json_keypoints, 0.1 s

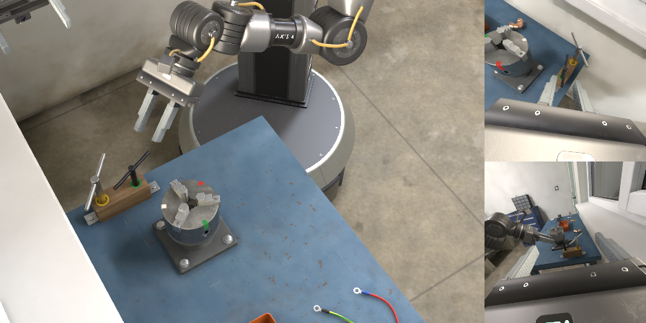R 501 -329 248, 69 72 -7, 72 -69 2, 110. L 595 -95 145, 71 -28 -64, -36 -93 0, 32. Camera 1287 267 1185, -53 -14 -83, -24 97 -2
{"right": {"points": [417.9, -415.1, 256.0, 454.1, -283.9, 246.6, 547.8, -374.0, 248.8]}, "left": {"points": [509.8, -61.1, 222.1, 586.1, -118.7, 145.2, 604.8, -70.6, 144.9]}}

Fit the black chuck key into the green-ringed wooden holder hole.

{"right": {"points": [418.1, -415.0, 256.0, 454.3, -283.8, 246.5, 548.0, -373.9, 248.6]}, "left": {"points": [498.9, -56.6, 239.1, 575.2, -113.9, 162.0, 593.8, -65.8, 161.8]}}
